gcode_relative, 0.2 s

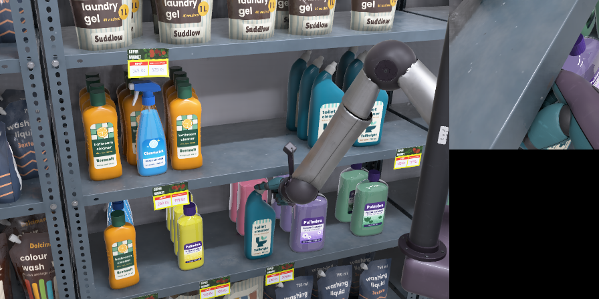R 194 591 228, 17 89 -42, 90 -31 -30, 8, tips 21 30 124, 16 61 125, 7 45 62, -10 43 56, -22 42 51. Camera -956 140 898, 82 41 -41, 44 -90 0

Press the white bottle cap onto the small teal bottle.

G91 G1 X0.0 Y0.0 Z0.0 A0.0 B0.0 C0.0 S0.0
M100 (thumb) 1.3 0.6 0.2
